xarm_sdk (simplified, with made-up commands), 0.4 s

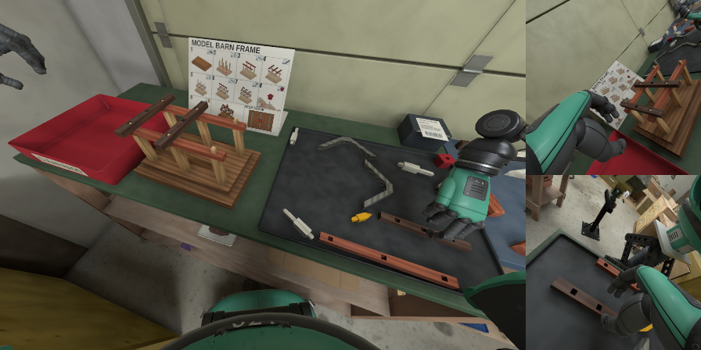R 268 -428 61, 0 2 -100, -87 49 0, 36, tips 15 21 124, 24 72 126, 6 72 125, -10 41 66, -22 40 59. L 537 420 301, 17 -31 -93, -46 81 -36, 36, tips 15 -21 124, 23 -73 126, 6 -73 126, -10 -41 66, -22 -39 59. Base. Camera 135 -7 448, 62 -6 -78, -9 -100 1
right.set_servo_cartesian([268.1, -427.9, 60.9, 179.7, 1.0, -119.2])
right.set_gripper_position(318)
right.move_thumb(14.9, 21.4, 124.3)
right.move_index(23.6, 72.2, 125.6)
right.move_middle(6.0, 72.3, 124.9)
right.move_ring(-9.6, 40.6, 65.8)
right.move_little(-21.7, 39.5, 59.3)
left.set_servo_cartesian([536.8, 419.8, 301.4, -159.2, -0.4, -150.5])
left.set_gripper_position(322)
left.move_thumb(15.0, -21.4, 124.3)
left.move_index(23.2, -73.0, 125.8)
left.move_middle(6.0, -72.6, 125.8)
left.move_ring(-9.8, -40.5, 66.1)
left.move_little(-21.6, -39.3, 59.0)
base.move(0.0, 0.0, 0.0)

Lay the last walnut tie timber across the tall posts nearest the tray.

right.set_servo_cartesian([268.0, -429.1, 57.4, 179.8, 0.7, -118.9])
right.move_thumb(14.9, 21.8, 124.3)
right.move_index(23.5, 72.2, 125.5)
right.move_middle(6.0, 72.4, 124.9)
right.move_ring(-9.6, 40.6, 65.9)
right.move_little(-21.3, 39.6, 58.6)
left.set_servo_cartesian([537.2, 420.2, 301.0, -159.2, -0.5, -150.5])
left.set_gripper_position(326)
left.move_thumb(14.3, -21.8, 124.4)
left.move_index(23.3, -72.9, 125.8)
left.move_middle(6.0, -72.5, 125.8)
left.move_little(-21.4, -39.3, 59.1)
base.move(-0.1, -0.1, 0.0)
